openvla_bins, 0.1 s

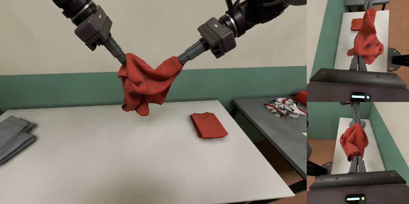R 88 -130 351, -77 44 46, -5 -76 65, 2. L -93 -132 349, 47 50 73, 11 78 -61, 3. Base. Head 3 39. Camera 659, 0 -77 -63

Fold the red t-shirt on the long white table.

128 128 127 128 129 127 1 129 131 130 128 127 129 0 128 128 128 128 128
